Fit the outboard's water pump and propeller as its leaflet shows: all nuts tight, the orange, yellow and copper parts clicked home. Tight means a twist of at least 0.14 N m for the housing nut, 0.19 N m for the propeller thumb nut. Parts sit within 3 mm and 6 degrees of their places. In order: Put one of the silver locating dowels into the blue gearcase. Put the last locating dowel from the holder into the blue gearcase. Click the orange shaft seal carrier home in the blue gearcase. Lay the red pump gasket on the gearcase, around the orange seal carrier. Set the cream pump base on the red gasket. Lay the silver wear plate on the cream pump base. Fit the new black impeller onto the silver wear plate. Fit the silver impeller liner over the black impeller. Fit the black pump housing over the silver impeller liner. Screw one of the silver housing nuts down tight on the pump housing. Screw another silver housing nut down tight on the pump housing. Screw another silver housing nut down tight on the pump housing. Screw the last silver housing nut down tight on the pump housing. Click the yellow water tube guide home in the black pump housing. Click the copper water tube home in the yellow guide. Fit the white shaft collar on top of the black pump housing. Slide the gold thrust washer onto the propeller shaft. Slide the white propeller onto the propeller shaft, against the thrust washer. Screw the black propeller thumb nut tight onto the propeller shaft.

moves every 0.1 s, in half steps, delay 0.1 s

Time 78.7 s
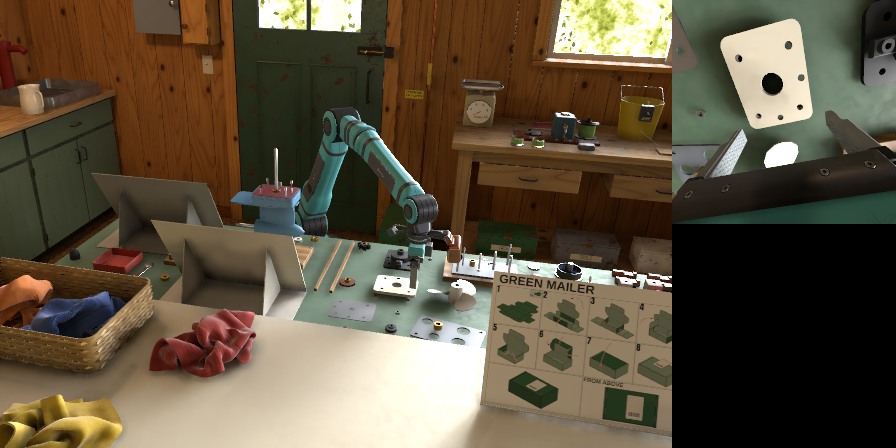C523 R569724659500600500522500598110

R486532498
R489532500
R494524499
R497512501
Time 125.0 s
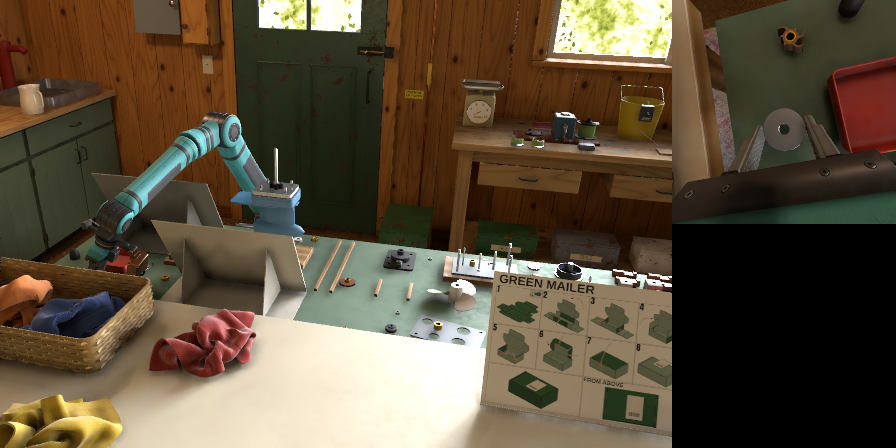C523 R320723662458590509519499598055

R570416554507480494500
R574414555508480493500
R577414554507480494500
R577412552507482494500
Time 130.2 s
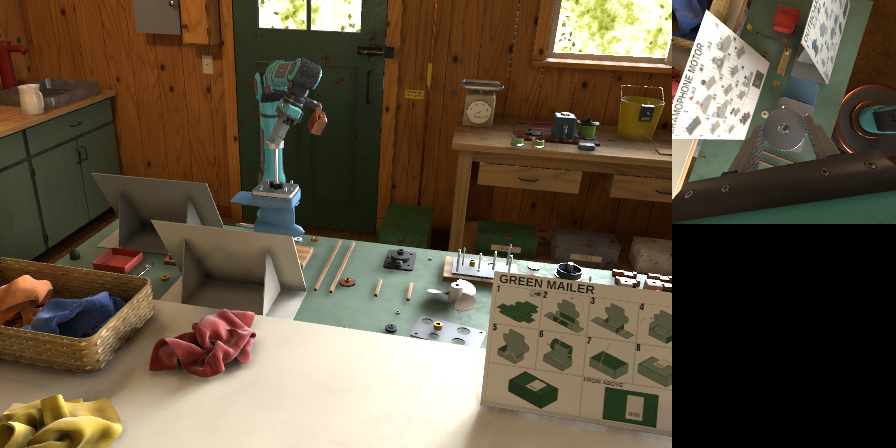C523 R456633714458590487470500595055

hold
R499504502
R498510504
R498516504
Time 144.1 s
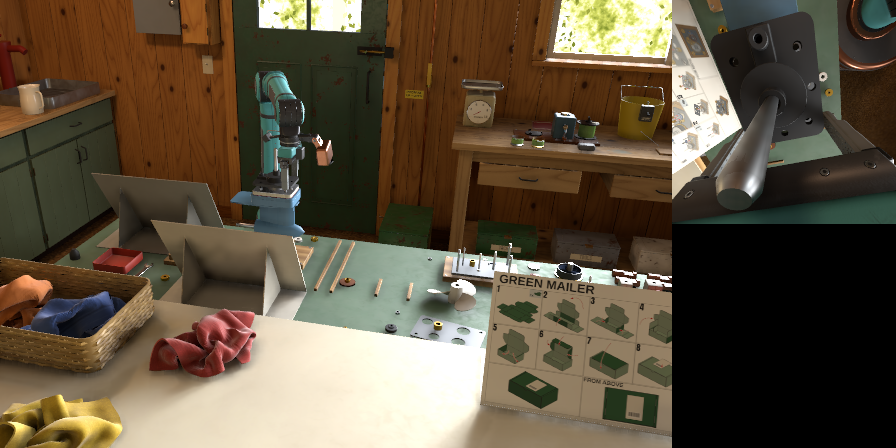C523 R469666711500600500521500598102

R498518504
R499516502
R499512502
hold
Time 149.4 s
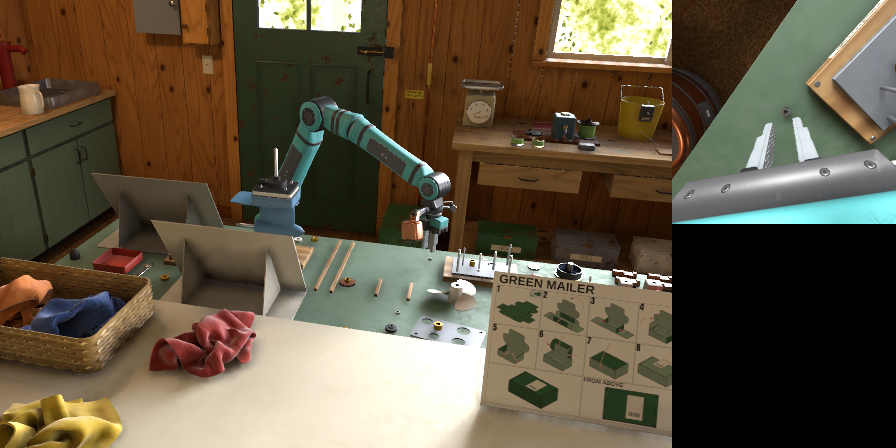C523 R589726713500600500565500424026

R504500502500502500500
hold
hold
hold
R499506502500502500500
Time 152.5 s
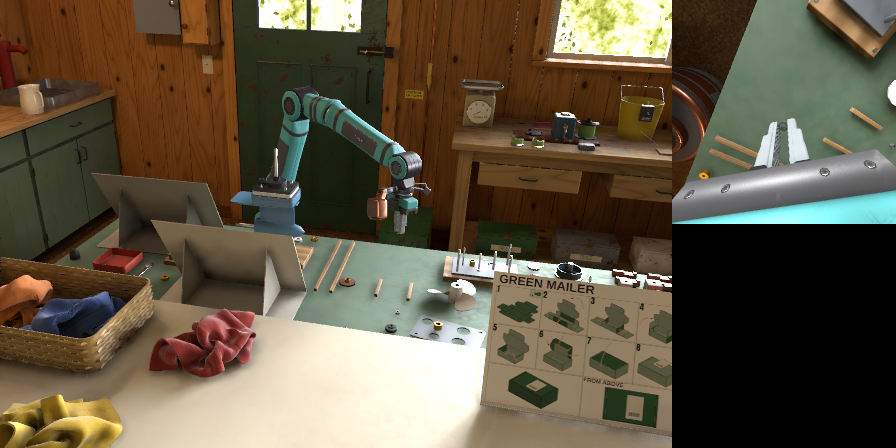C523 R556703708497600499552500415012

R397424484
R396428486502498501500
R393430485502496501500
R394432483504494502500
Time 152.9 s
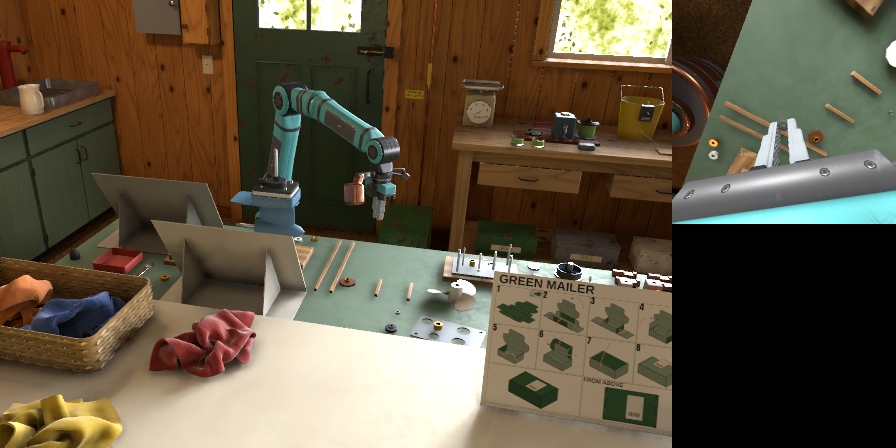C523 R537690705498600500553501415012

R392434482504490500500
R390436481505488498500
R387440482505484498500
R387444482506482496500
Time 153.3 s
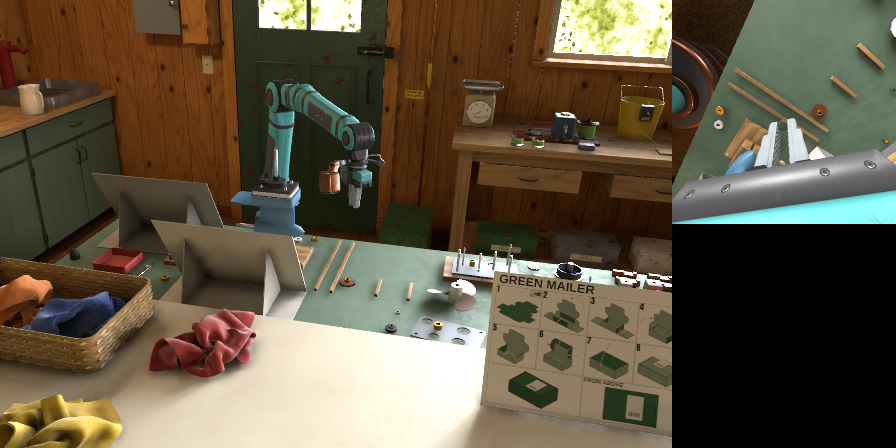C523 R516678701499600503559503419012

R387448482506478496500
R386450481507476494500
R384454485507474494500
R383456487507474494500
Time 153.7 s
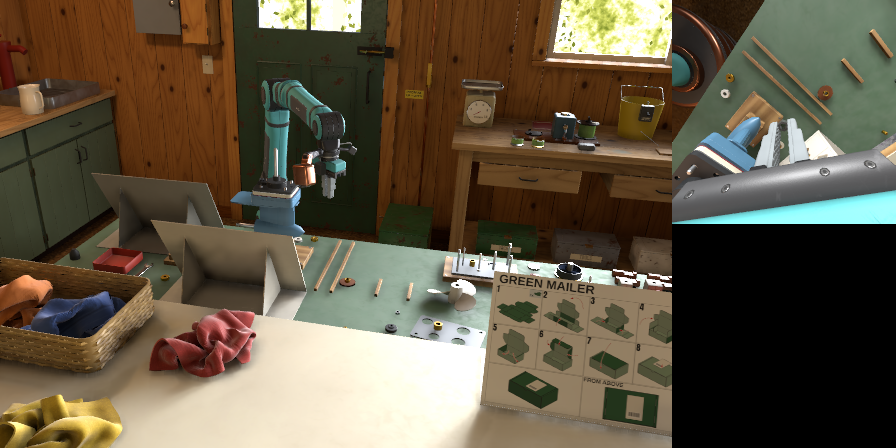C523 R495669697502600508571504430012

R381458492504474495500
R379460496502474496500
R379462507500476496500
R382466515497476497500
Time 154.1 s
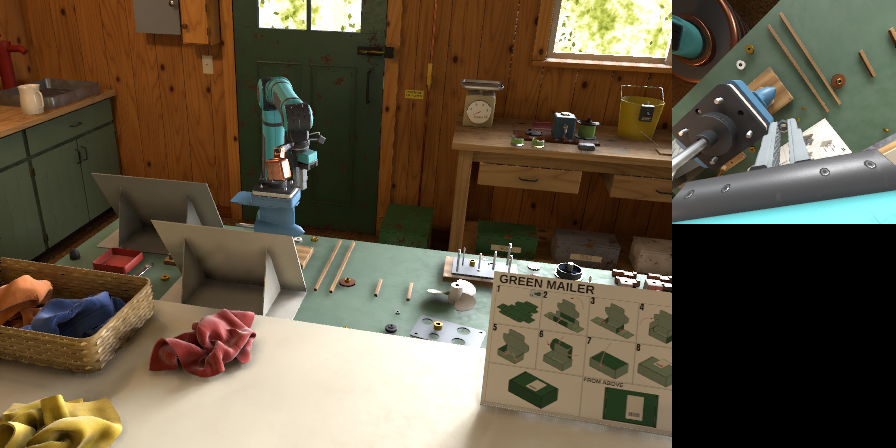C523 R473662696504599510582502443012

R388474524496480500500
R400482532492482503500
R417488539489488504500
R434494540489492506500
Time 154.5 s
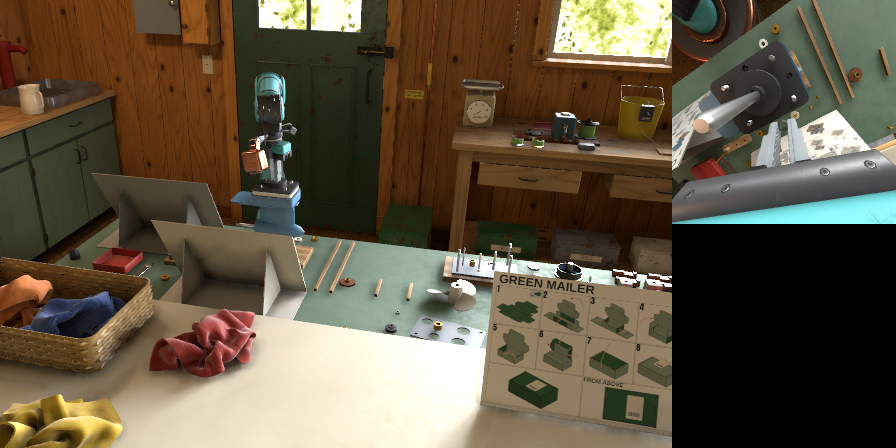C523 R454658702503600506588500453012

R450498539489494506500
R464500532491496505500
R477502522494498504500
R486504511
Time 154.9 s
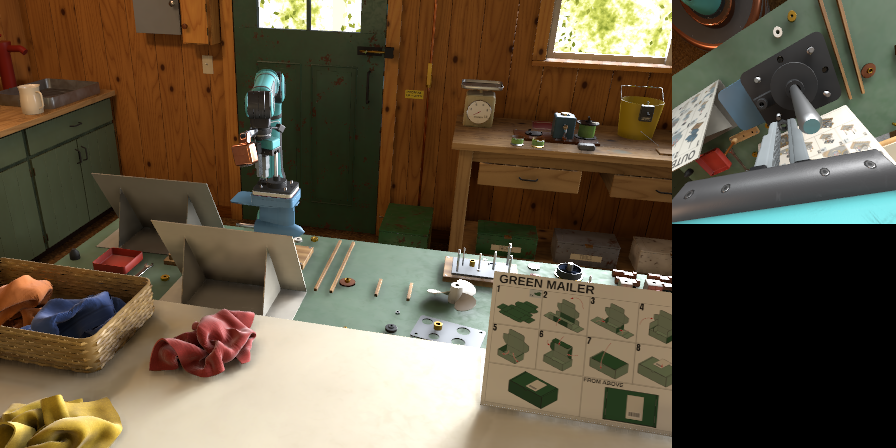C523 R446659708500600501589500455012

R491506505
R495506502
R496506500
R498506499
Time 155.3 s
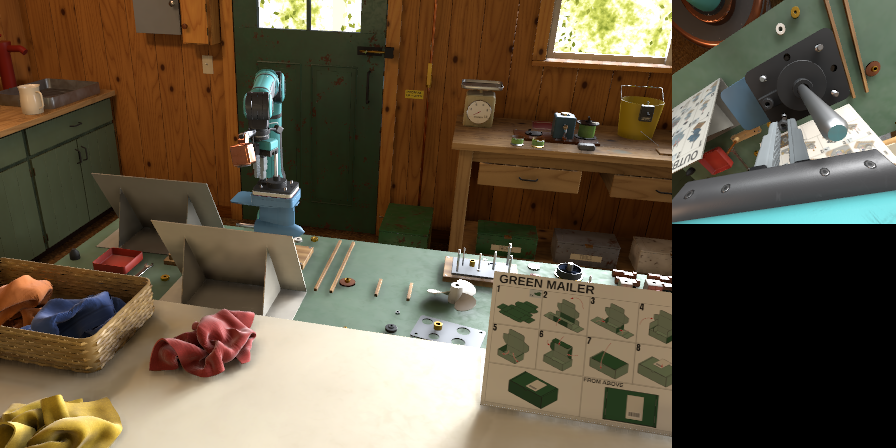C523 R445660708500600500589500455012

R498506499
R498504499
R497502501
hold
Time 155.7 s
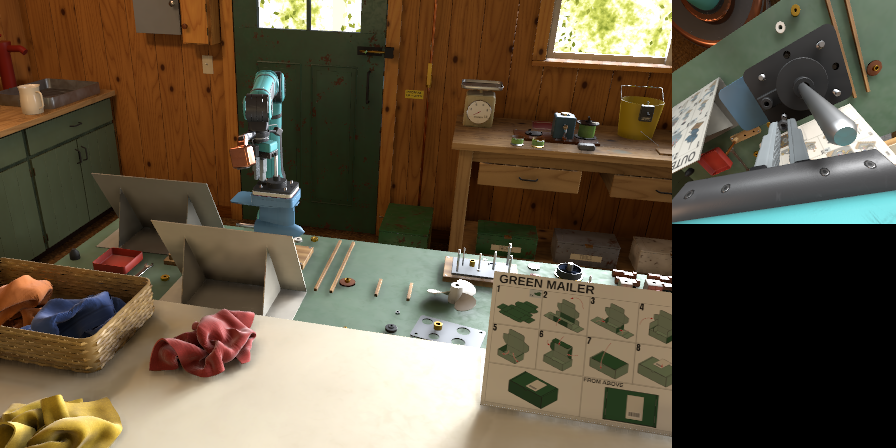C523 R445661707500600500589500455012

R499498502
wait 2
R499500502498496499500
R499502502498492499500
R501506503500486500500
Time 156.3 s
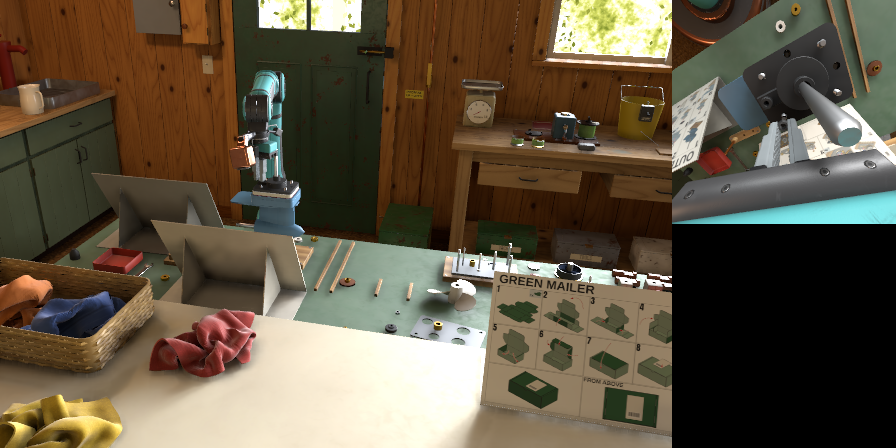C523 R444662707500600500590500457012

R501510503500480500500
R502514501500478500500
R501514503498476499500
R501514503498478499500
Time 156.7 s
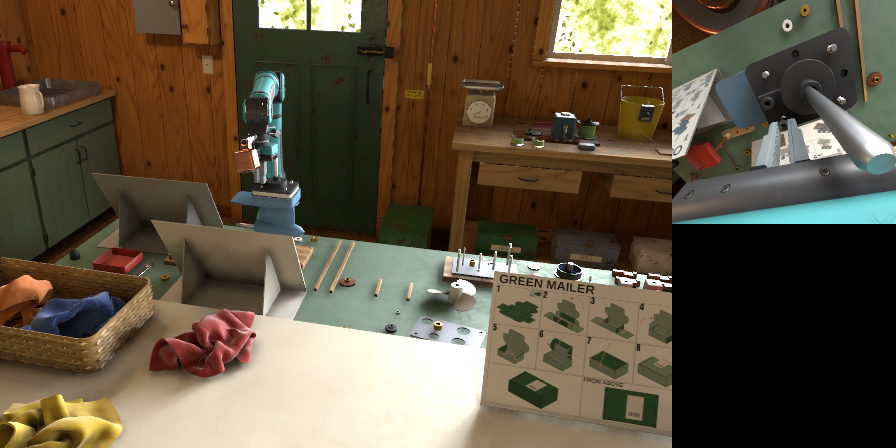C523 R445665707500600500595500470012

R501512503500480500500
R499510502500484500500
R499508502500486500500
R499504502500490500500
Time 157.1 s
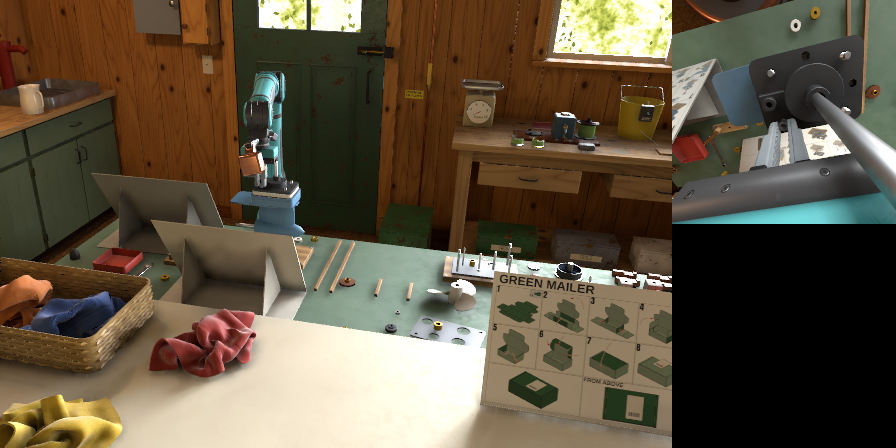C523 R445667707500600500598500481012

hold
R499502502500510500500
R499502502500530500500
R498502504500568500500
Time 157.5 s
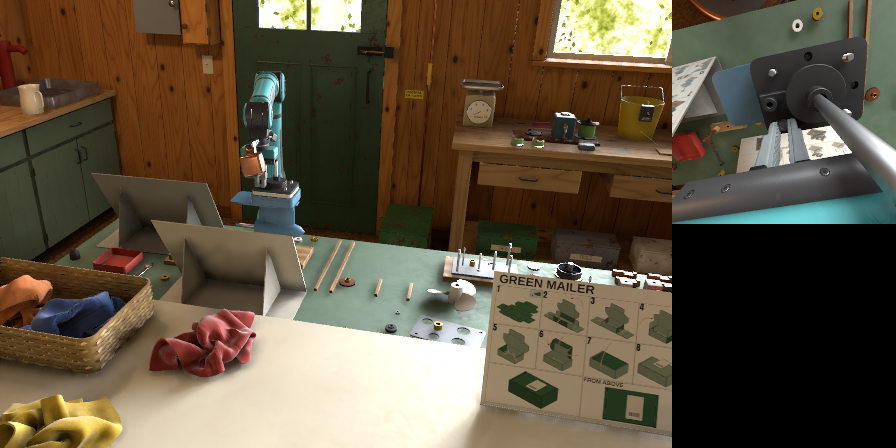C523 R445667707500600500597500476012

R497502503500600500500
R496502505500622500500
R498502505500628500500
R498502505500628500500
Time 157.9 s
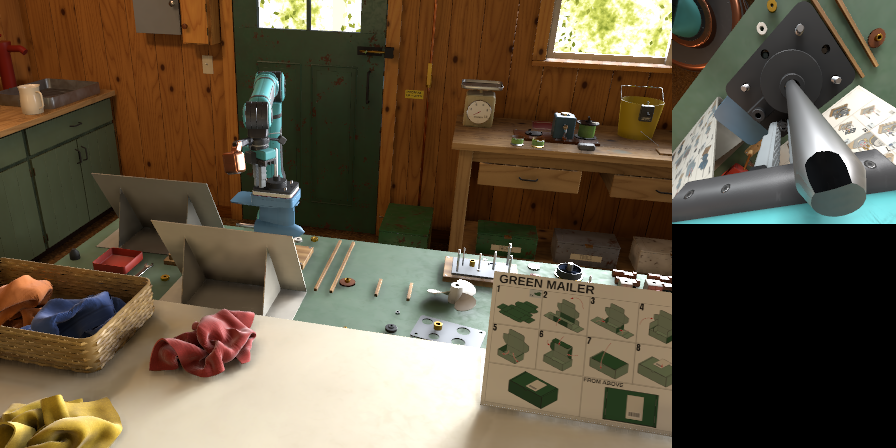C523 R444667708500600500558499418012

R498502505500628500500
R499502506500630500500
R500500504500624500500
R500500504500596500500
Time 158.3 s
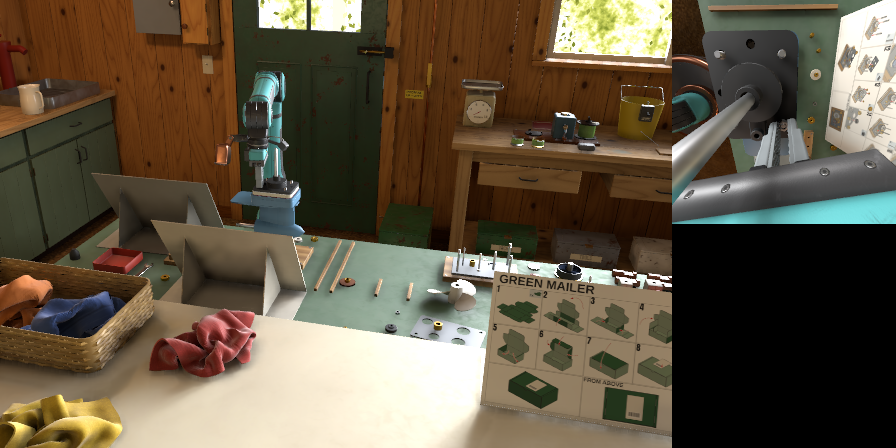C523 R444667708500600499479499402012

R501500503500562500500
R499500502500532500500
hold
hold
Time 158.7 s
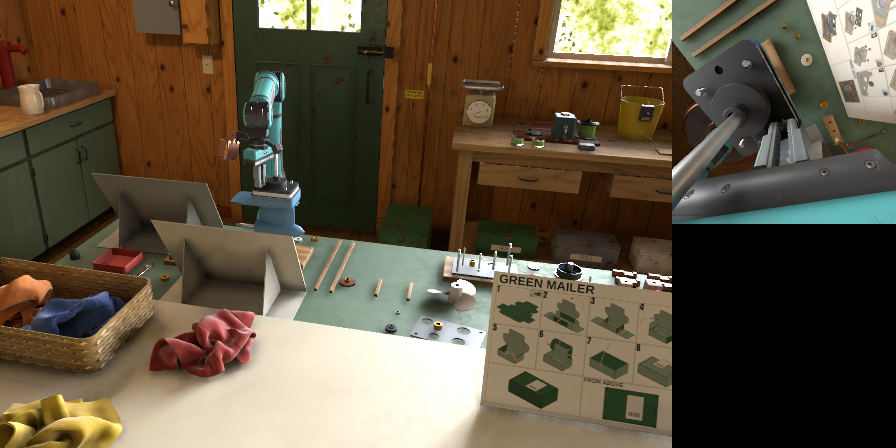C523 R444667708500600499453499412012

hold
R499498502500484500500
R497498501500464500510
R497496501500428500505
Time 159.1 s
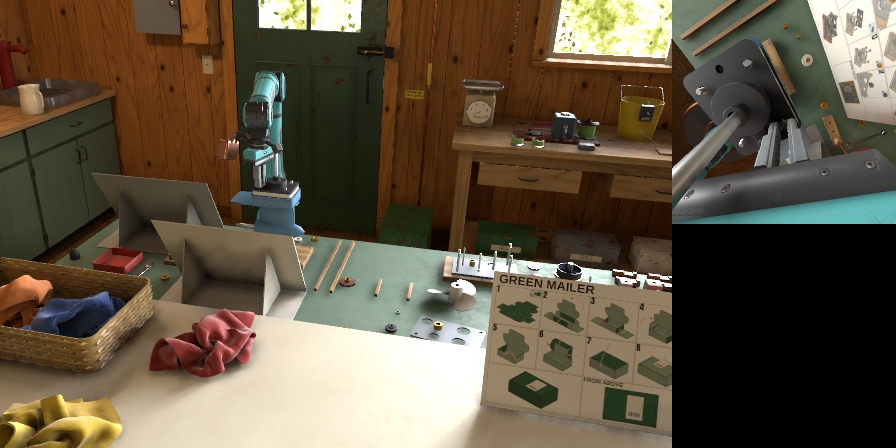C523 R444667708500600500461499408022

R498496499500398500500
R499496497500378500500
R501498498500372500500
R501498498500372500500
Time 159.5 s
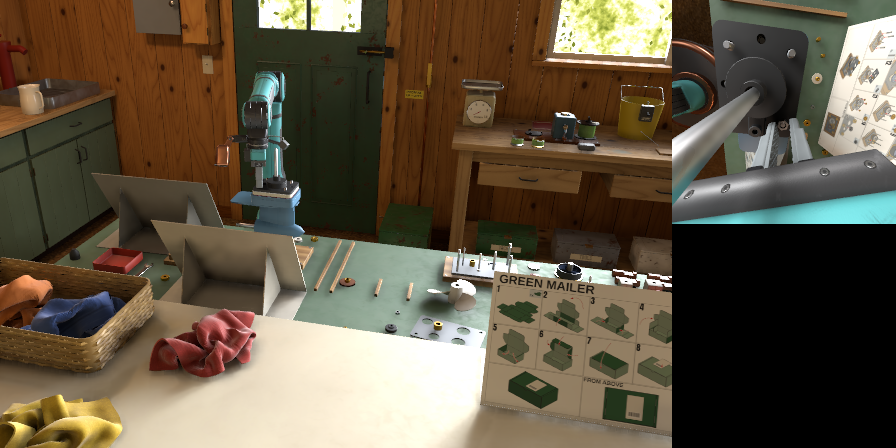C523 R444667708500600500532500405017

R503498499498372499500
R503498499498374499500
R504498500498378499500
R504498502500404500500
